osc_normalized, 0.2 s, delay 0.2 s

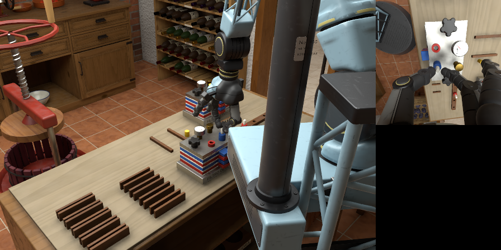R 515 176 183, 6 5 -100, 85 52 8, 12, tips 0 -19 176, 30 105 171, 0 16 179, -30 105 171. Base. Camera -529 393 810, 86 -8 -51, -10 -99 -1

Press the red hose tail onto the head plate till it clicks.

[0.208, -0.119, -0.008, -0.001, -0.004, 0.155, 0.68, 0.000, 0.000, 0.000, 0.000, 0.046, -0.033, 0.000, 0.000, 0.000, 0.000, 0.045, -0.034, 0.000, 0.000, 0.000]
